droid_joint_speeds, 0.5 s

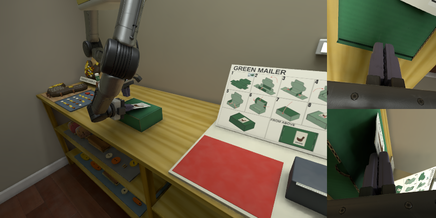R joints -31 13 -72 64 -115 -81 41, -22 -51 105, 96 10 -25, 25 3 97, 0. L joints -4 27 -88 113 -3 -86 12, 25 55 135, 0 0 -100, -97 -23 0, 2. Torso joints 751. Base. Camera -384 -771 478, 56 69 -45, 75 -66 -7

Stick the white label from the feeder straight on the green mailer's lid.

[0.03, -0.06, -0.01, -0.17, 0.00, -0.04, 0.10, 1.00, 0.11, -0.31, 0.01, -0.27, 0.10, -0.05, -0.17, 1.00, 0.000, 0.000, 0.000, 0.000]
